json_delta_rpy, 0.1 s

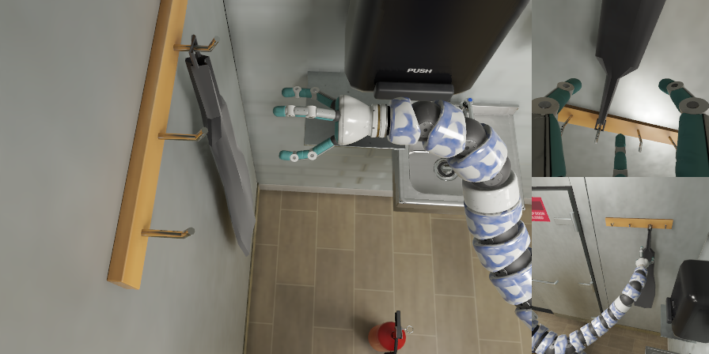R 979 -209 1684, 74 67 -8, -64 73 24, 121, tips 0 -69 148, 59 34 148, -59 34 148. Camera 685 71 2448, 29 -22 -93, -69 -73 -5

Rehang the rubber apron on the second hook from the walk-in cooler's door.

{"arm": {"position": {"x": 13.9, "y": 10.4, "z": 7.6}, "rotation": {"roll": 0.3, "pitch": -0.8, "yaw": 0.3}, "grip": 0.80, "thumb": {"thumb_x": 0.0, "thumb_y": -11.8, "thumb_z": -0.8}, "index": {"index_x": 14.7, "index_y": 8.4, "index_z": -2.8}, "middle": {"middle_x": -14.7, "middle_y": 8.2, "middle_z": -2.7}}}
